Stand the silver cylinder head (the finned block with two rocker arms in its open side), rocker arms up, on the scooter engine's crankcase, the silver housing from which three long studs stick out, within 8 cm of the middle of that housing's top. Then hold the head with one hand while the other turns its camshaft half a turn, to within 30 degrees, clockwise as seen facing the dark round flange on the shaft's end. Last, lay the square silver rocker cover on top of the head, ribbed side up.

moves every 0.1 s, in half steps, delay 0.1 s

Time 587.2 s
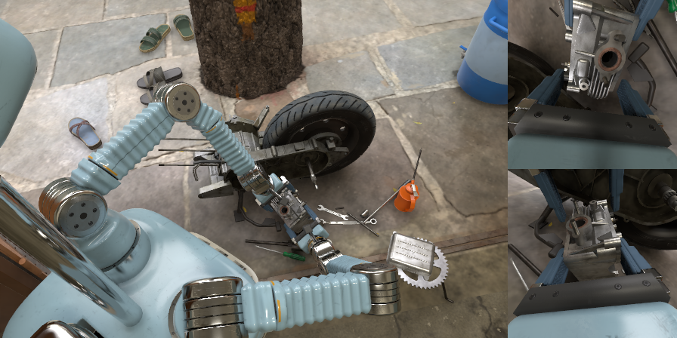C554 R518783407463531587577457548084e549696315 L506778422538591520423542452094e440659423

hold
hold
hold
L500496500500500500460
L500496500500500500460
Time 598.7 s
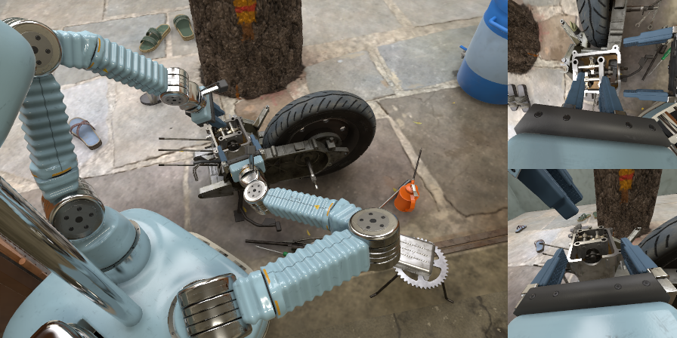C554 R472712433469516594595497532094e548673332 L463698444535588532512530405028e390593395

L536502483470478514500
R500496500 L534518487470478514500
R500496500 L531524490470478514500
L528526492471478512500e546540545
L522520492477482511500e530540543
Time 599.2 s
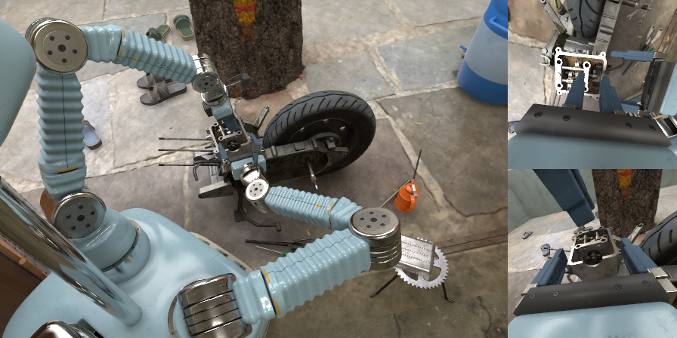C554 R472711434467516593595506532094e548671332 L472700441519597514527509404028e400599403

L515512495484488507500e517532534
L507504497493494503500e508516518
hold
hold
hold
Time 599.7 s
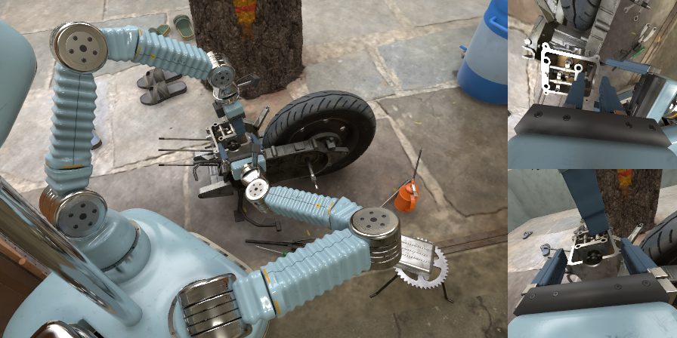C554 R472712434467516593595505532094e548671332 L475704440513599504535499406028e404605410

L500496500
hold
R494500507505500497500
R488504518508500493500
R479508530508500491500
R476508538510500490500
R477506540
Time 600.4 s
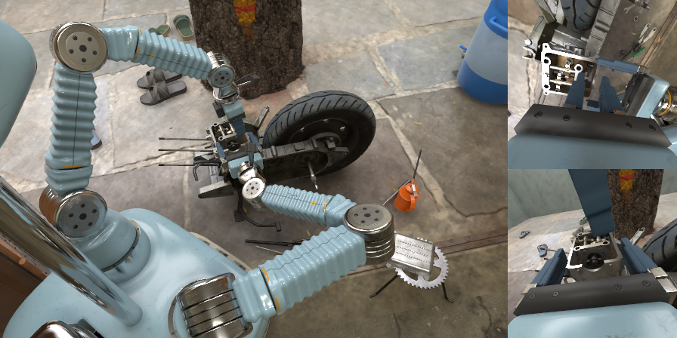C554 R469713439468512594595499532094e545674338 L475704440513599504535499406028e404605410

R484504537
R489500530
R493500523
R494498511
R497498503
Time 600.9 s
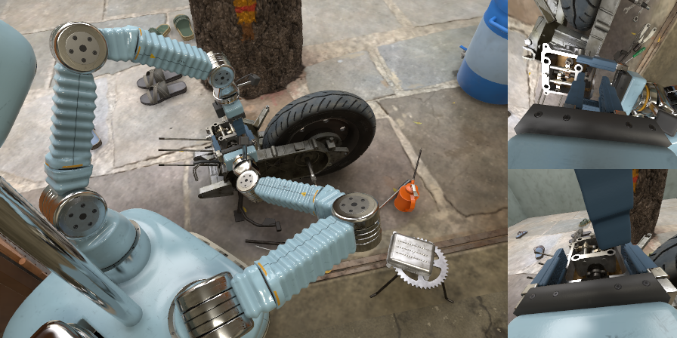C554 R466714446468511594595497532094e542676344 L475704440513599504535499406028e404605410

hold
R500496500500500498460
R500496498500500498460
R500498498500500500460
R500498498500500500490
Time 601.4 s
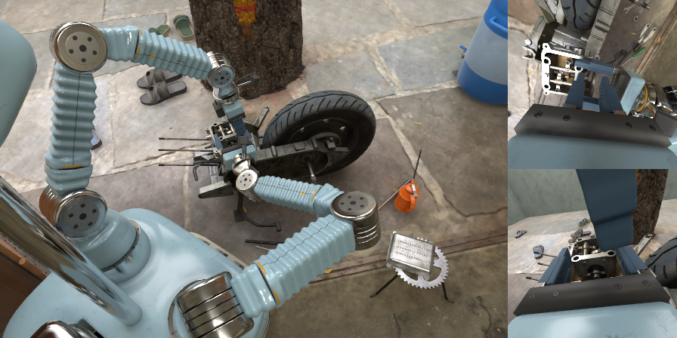C554 R466714446468511594595496532077e541675344 L475704440513599504535499406028e404605410

R500498498500500500490
R500498498500500500490
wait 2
R500504498
R500510498
R500518498e501528494
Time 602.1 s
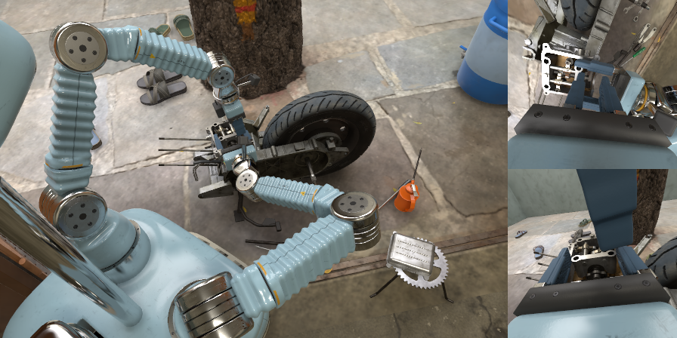C554 R466714446468511594595496532077e541676344 L475704440513599504535499406028e404605410

R500526498e498526498
R500532498496502499500
R502536498
hold
hold
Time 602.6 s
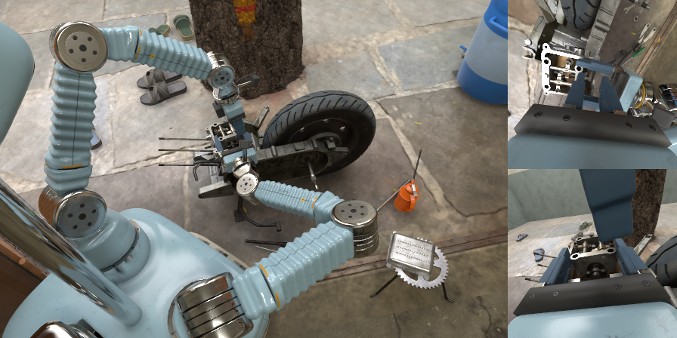C554 R466716446468507595595497532077e541681343 L475704440513599504535499406028e404605410

hold
L498512498502500498500
L499530496505500495500
L500550492508500491500
L500556490510500490500
L500554490508500491500
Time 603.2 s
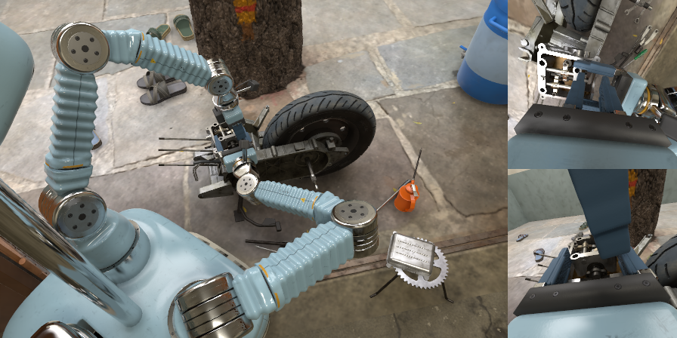C554 R466716446468507595595497532077e541681343 L475710439516599507535501406028e405606410

L502554492505500497500
R499528504 L501564496502500502500
L499572496
R499504504498500498500 L500502502500500502500
R497504503
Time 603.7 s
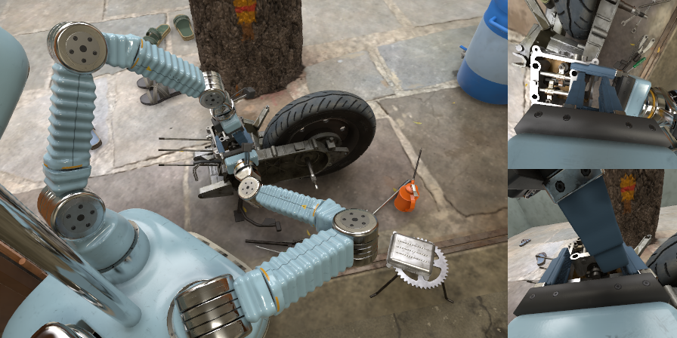C554 R467715445468502595595500532077e542687340 L476712438525596512535503406027e405605410

hold
hold
hold
R500504502 L498500500
R500506502 L497496497
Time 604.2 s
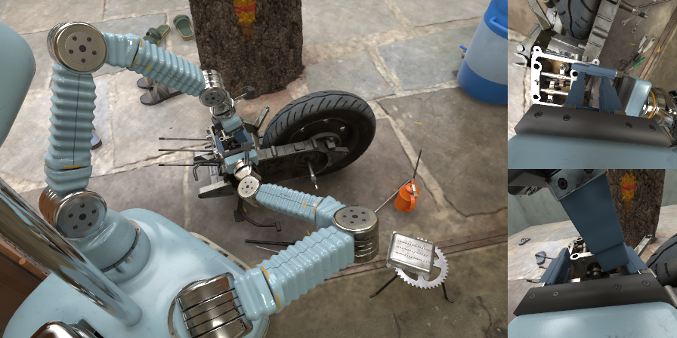C554 R467715445468504595595499532077e542685341 L476712438524596511535502406027e404605409

R500508502 L493492494499500504500
R502510500 L490488492499500506500
R504510501 L487486493499502506500
R504512501 L490490492499502506500
R504514501 L493494494499502506500
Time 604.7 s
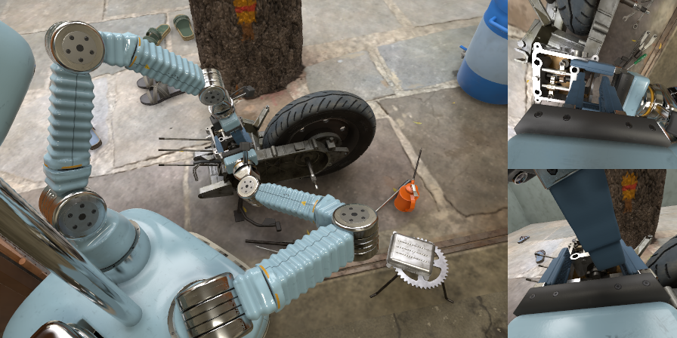C554 R466716445468504595595497532077e542683342 L474710437521597511535503406028e403604409

R504516501
hold
hold
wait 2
L498500500
hold
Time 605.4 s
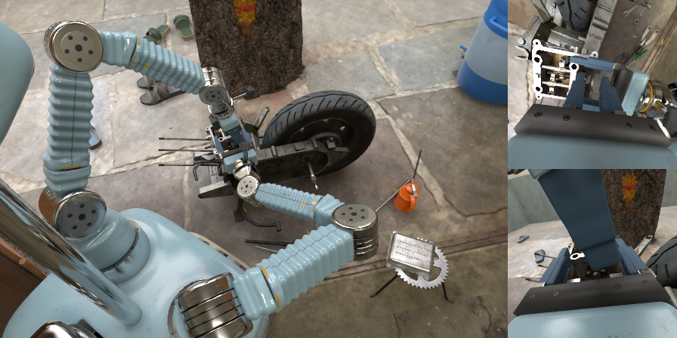C554 R466716445468504595595497532077e542683342 L473710436519598510534503406028e403604408

hold
hold
L504514501
L506530501502498498500
L508542500
L508540500
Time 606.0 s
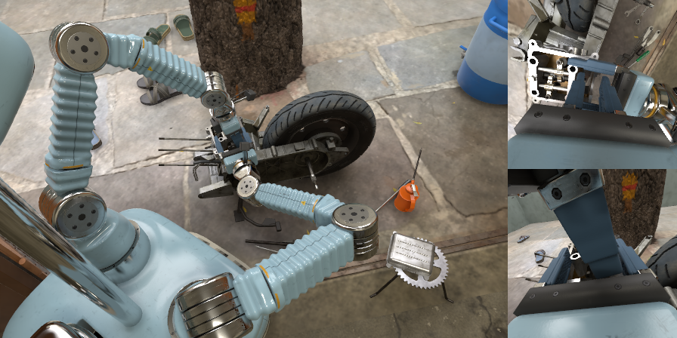C554 R466716445468504595595497532077e542683342 L474714437519598511534504406028e405605409

L508538502
L504530501
L498522500
L497518497
L497518497
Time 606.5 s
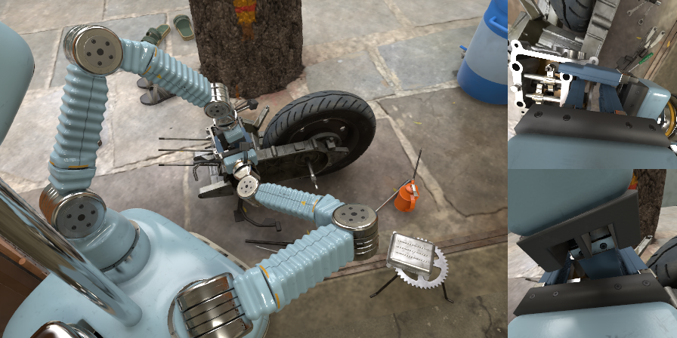C554 R466716445468504595595496532077e542683342 L475722437519597511534504406028e410608412

L497520497
L496518499e516506501
L502510500
L506504501
L508494502
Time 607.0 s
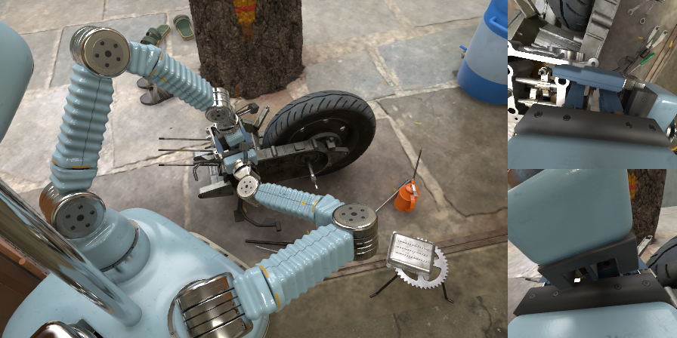C554 R466716445468504595595497532077e542683342 L476726437519597511534504406028e413610412

L502478500
L494464501
L488458499498500508500
L485462495495500515500
L479472493490500527500
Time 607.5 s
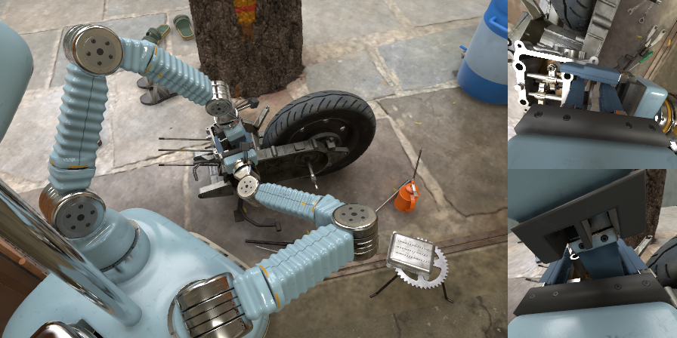C554 R466716445468504595595497532077e542683342 L475720437516598511534505406028e410608411

L475482493487500532500
L471490492484502537500
L471494490484502537500
L470496487486502536500
L473498490487500532500
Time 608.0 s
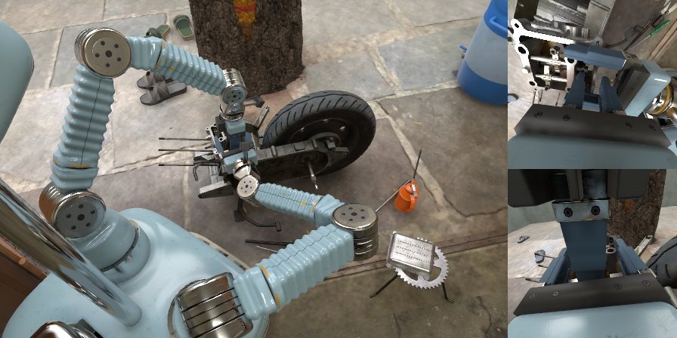C554 R466716445468504595595497532077e542683342 L468717435488599499532503405028e414611413

L479504493491500523500
L484512497495500513500
L490516498
L496518499
L500516500
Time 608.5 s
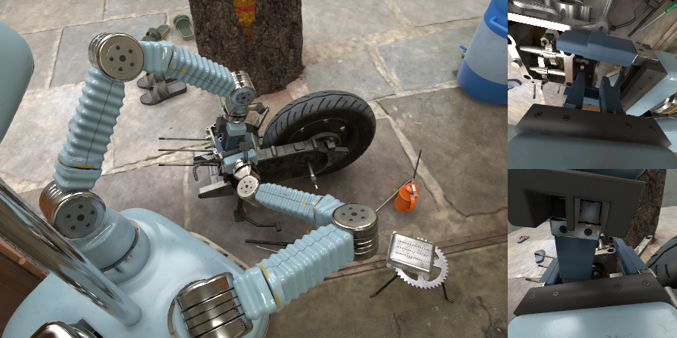C554 R466716445468504595595497532077e542683342 L464720433474596494532502405028e419616415

L502514500
L504512501
L504510501
L506510501
hold
